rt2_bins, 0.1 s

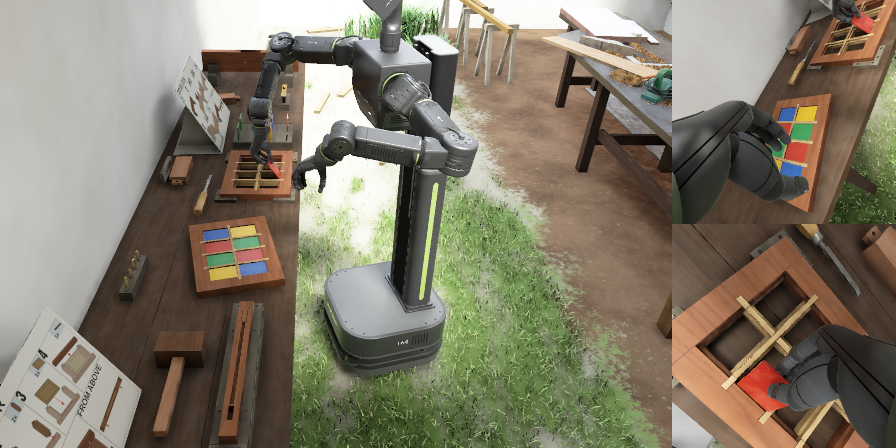R 422 -164 80, -55 13 -82, 82 -10 -57, 2, tips 13 32 104, 18 46 105, 3 45 105, -10 43 102, -24 43 92. L 397 358 267, 0 0 -100, -70 72 0, 39, tips 13 -14 105, 17 -65 106, 3 -65 105, -11 -66 102, -23 -68 92. Base. Camera 747 1710 1076, -25 -79 -55, -96 28 2

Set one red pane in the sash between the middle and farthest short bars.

0 128 128 128 128 128 128 241 128 126 128 128 129 128 128 129 128 128 128 128 128 129 128 128 128 128 128 128 128 130 128 128 128 128 128 128 128 128 128 128 128 128 128 128 128 128 128 128
